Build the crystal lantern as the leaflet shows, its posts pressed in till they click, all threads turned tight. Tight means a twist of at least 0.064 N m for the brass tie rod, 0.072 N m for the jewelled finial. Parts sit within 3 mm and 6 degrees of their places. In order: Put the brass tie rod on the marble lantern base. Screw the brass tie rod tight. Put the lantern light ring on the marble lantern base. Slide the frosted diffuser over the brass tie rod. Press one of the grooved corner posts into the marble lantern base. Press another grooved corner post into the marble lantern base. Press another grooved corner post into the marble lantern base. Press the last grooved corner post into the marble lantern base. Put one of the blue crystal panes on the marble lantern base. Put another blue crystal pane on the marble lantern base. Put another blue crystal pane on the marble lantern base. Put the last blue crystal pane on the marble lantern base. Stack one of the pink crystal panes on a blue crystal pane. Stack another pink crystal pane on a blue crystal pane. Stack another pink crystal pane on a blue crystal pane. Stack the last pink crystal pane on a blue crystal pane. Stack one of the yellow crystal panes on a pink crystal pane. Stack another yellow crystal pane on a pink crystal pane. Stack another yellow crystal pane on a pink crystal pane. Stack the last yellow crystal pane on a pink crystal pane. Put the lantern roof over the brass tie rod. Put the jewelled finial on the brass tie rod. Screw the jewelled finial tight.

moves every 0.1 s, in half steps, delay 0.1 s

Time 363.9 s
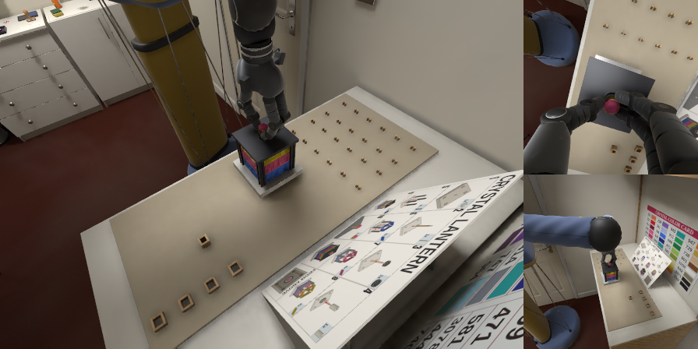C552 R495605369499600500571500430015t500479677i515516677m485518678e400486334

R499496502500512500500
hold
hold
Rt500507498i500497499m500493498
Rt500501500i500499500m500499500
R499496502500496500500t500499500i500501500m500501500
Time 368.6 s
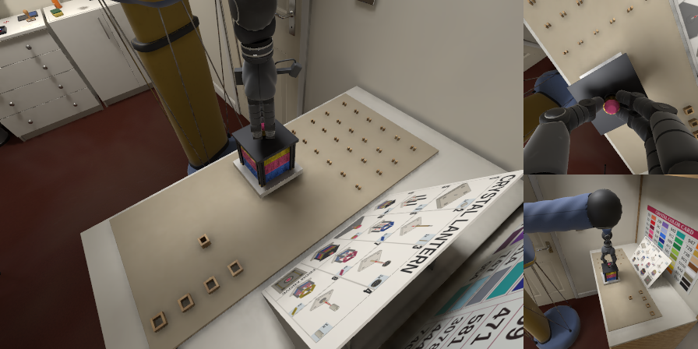C552 R495605369499600500500500400019t500477677i515517678m485519678e407468336

R501498503500564500500t500508497i500496498m500493498
R501496503500584500500t500512496i500493497m500489497
R503496503500594500500t500512496i500492497m500489497e496514499
R503496503500598500500
R504496501498598499500i500492497
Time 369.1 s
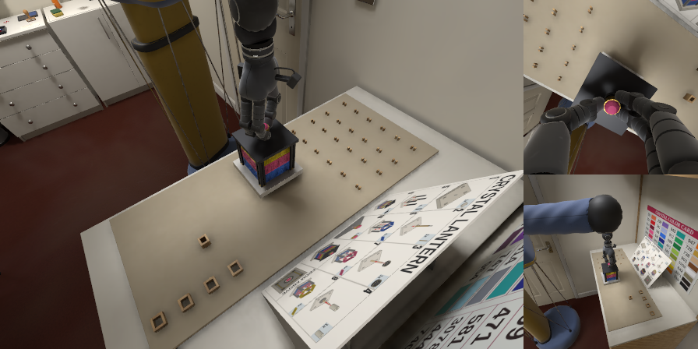C552 R496605368499600500444500417015t500480676i515516678m485518678e406472335

R502496501498600499500m500489496e490518498
R502496501500600500500
R502496501500598500500
R502496501500598500500e496514499
R502496501498596499500e498502499
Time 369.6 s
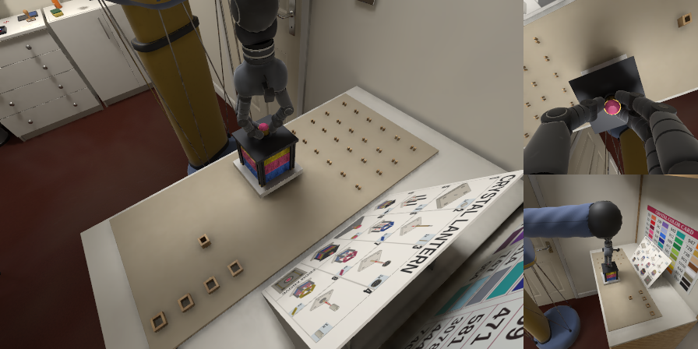C552 R496605368499600500400499494015t500480676i515516678m485519678e404476335

R502496501498596499500e500498500
R501496503498596499500
R502496501500598500500
R500496500500600500500e492514499
R500496500498598499500
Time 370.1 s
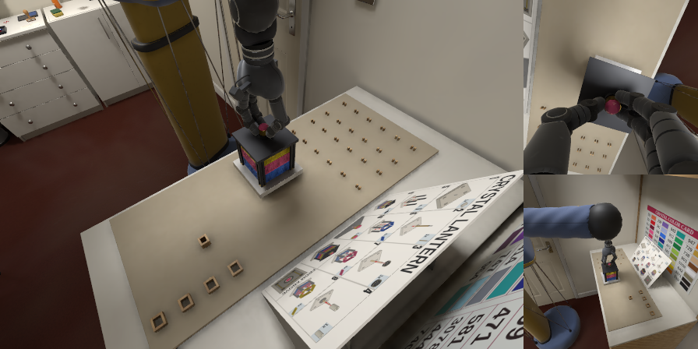C552 R495606367499600500432499573015t500481676i515517678m485519678e403477334

R501496503498598499500
R501496503498600499500e489516500
R501496503498600499500
R501496503498598499500
R502496501500598500500e493512497
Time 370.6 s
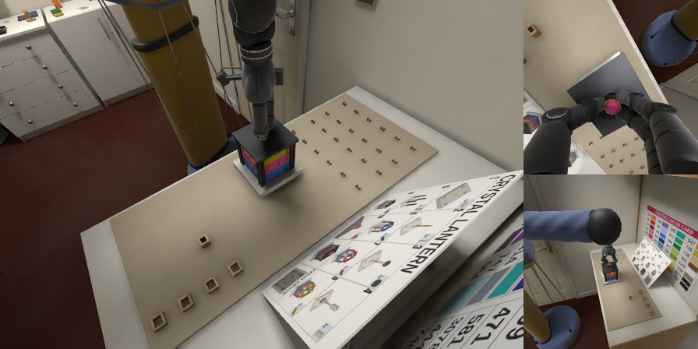C552 R495606367499600500516500599014t500481676i515517678m485518678e402481334

R501496503500600500500
R501496503498600499500
R499496504498598499500e489514500
R501496503500598500500
R501496503500600500500e494510500
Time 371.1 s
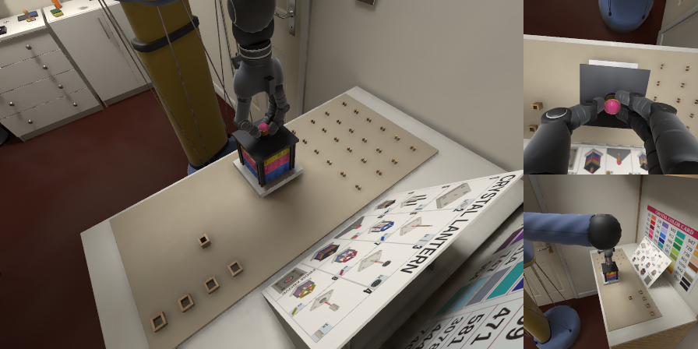C552 R494606368499600500587501549014t500480676i515516678m485518678e400484334

R501496503498600499500
R501496503498600499500
R501496503500600500500
R501496503500598500500
R501496503500582500500
